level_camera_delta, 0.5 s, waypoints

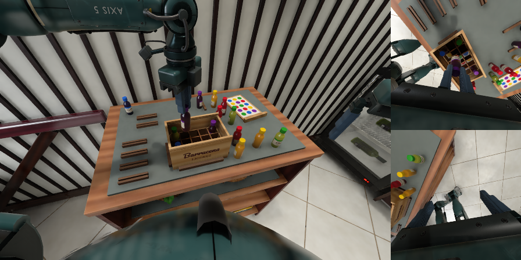R 361 235 195, 0 100 0, 86 0 -50, 110. L -31 246 339, 1 100 0, 50 0 87, 18. Base. Head 5 45. Camera 467, 0 71 71, 100 0 0

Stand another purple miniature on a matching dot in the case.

R500500500 L500566500500499501482 B500500500 E499500
